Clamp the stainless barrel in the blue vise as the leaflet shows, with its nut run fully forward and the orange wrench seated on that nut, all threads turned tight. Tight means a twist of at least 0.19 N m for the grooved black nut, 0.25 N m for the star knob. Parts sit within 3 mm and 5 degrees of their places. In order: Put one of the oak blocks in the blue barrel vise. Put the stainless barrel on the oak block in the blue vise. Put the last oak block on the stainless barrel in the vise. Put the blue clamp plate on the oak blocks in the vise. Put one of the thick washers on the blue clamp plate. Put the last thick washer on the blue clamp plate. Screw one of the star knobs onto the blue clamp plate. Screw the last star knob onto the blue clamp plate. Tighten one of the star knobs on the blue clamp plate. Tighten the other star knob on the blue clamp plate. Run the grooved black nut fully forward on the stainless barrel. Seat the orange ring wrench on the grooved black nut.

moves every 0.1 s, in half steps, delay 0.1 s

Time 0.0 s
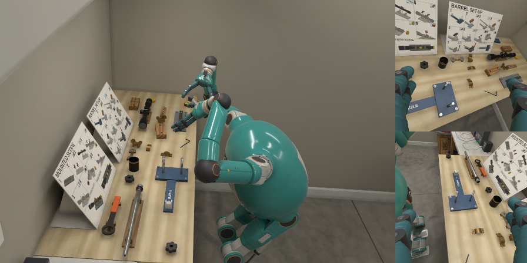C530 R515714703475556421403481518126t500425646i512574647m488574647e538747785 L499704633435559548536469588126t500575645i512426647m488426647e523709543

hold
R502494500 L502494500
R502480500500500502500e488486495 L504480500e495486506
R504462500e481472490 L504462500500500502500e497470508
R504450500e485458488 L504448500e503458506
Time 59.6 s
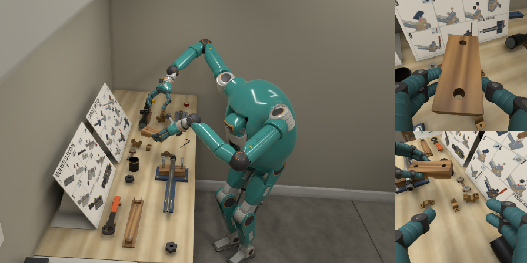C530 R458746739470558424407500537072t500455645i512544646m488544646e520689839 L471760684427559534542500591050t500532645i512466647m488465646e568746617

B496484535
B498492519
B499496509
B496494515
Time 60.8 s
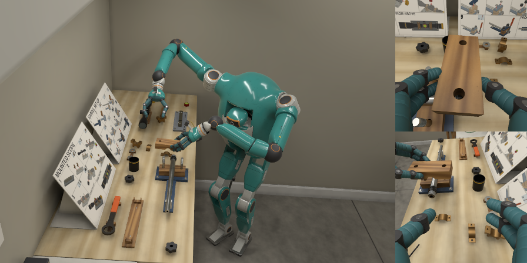C530 R461746710501558418400500498072t500455645i512544646m488544646e478689827 L493760665419559503504500600050t500532645i512466647m488465646e609746640

B491487535
B495494518
hold
hold
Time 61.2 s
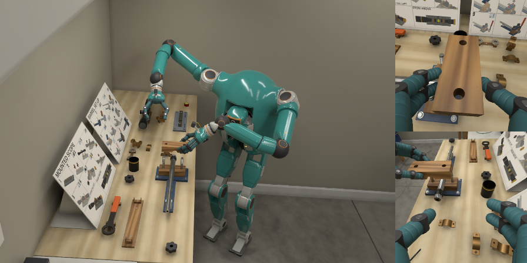C530 R463746706507558419400500492072t500455645i512544646m488544646e472689823 L498760663419559497497500600050t500532645i512466647m488465646e615746646

hold
hold
hold
hold
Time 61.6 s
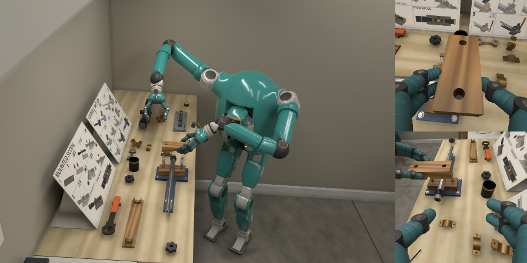C530 R463746706507558419400500492072t500455645i512544646m488544646e473689823 L498760663419559497497500600050t500532645i512466647m488465646e615746646

hold
L500500493
L500500488500502500500
L502498487
L502498492
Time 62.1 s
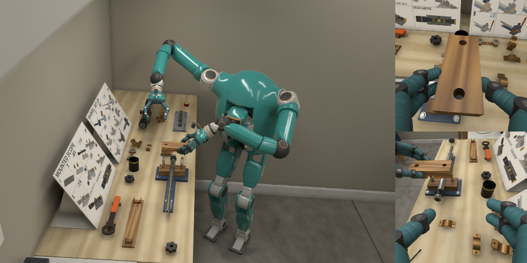C530 R463746706507558419400500492072t500455645i512544646m488544646e472689823 L498760661419559498498500600050t500532645i512466647m488465646e616746645

hold
L500500500
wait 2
L495502471500502500500
L489504446
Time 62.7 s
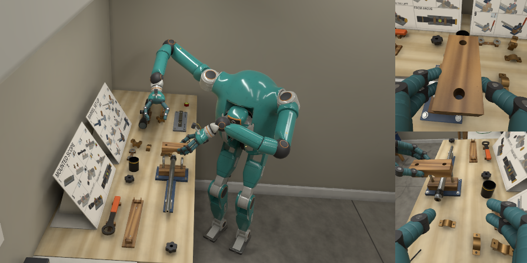C530 R463746706507558418400500492072t500455645i512544646m488544646e472689823 L498760658420560499499500600050t500532645i512466647m488465646e616745645

L490508450500502500500
L493512472
L497516488
L501520497
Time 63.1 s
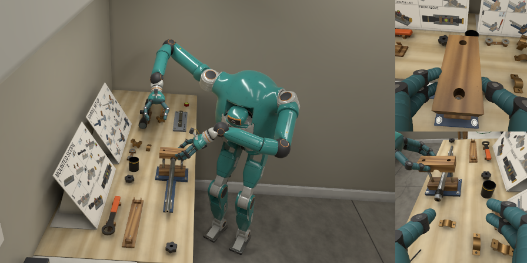C530 R463746705507558419400500492072t500455645i512544646m488544646e472689823 L496763651420560500500500600050t500532645i512466647m488465646e616745645

L500528500
L500538500
L500552500
L500558500
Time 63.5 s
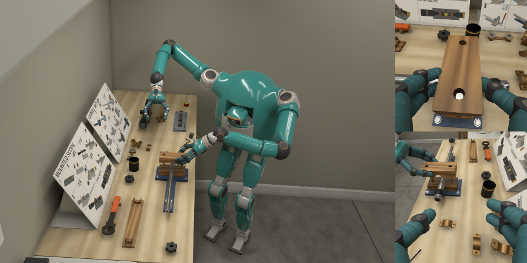C530 R463746706507558419400500492072t500455645i512544646m488544646e472689823 L496769651420560500500500600050t500532645i512466647m488465646e617747646

L502552499
L502536499
L500518500
hold
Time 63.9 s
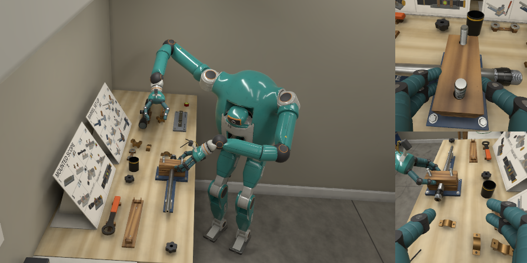C530 R463746706507558418400500492072t500455645i512544646m488544646e472689823 L496779651419559499500500600050t500532645i512466646m488465646e618753648

hold
hold
hold
hold
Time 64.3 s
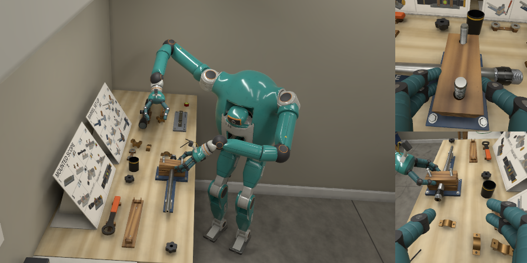C530 R463746706507558419400500492072t500455645i512544646m488544646e472689823 L496779651419559499500500600050t500532645i512466646m488465646e618753648

hold
Lt500477494i500524494m500516497
Rt500494500i500506500m500506500 Lt500485497i500516497m500510499
Ri500507500m500507500 L500500500t500496500i500504500m500502500
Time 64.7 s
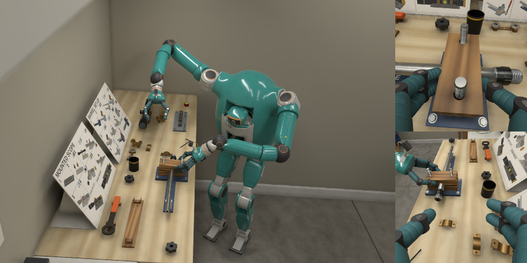C530 R463746706507558419400500492074t500454645i512545646m488545647e472689823 L496779651419559499499500600050t500533645i512466646m488465646e618753648

L500498500t500501500i500499500m500499500
Lt500502500i500497500m500497500
Rt500499500i500501500 L500490500t500503500i500497500m500496500
L500468500t500506500i500495500m500495500
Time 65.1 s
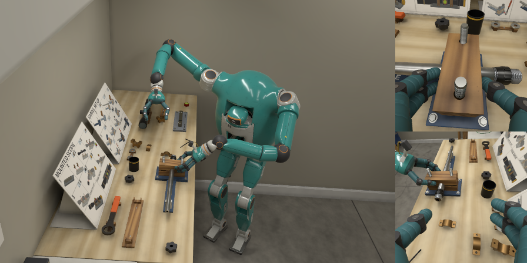C530 R463746706507558419400500492084t500449645i512550646m488550647e472689823 L496779651420560500500500600055t500535645i512463647m488463646e618753648

L503444501t500510500i500492500m500493500
L512422505t500508500i500494500m500495500
L533418509500496500500
L568436518500492500500
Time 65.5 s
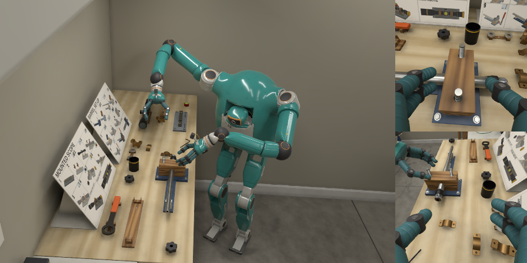C530 R463746706507558418400500492084t500449645i512550646m488550646e472689823 L500763652420559498498500600071t500544645i512456647m488456646e620746644

L599462523500490500500
L612472521500490500500
L616474516500490500500
L615476512500490500500
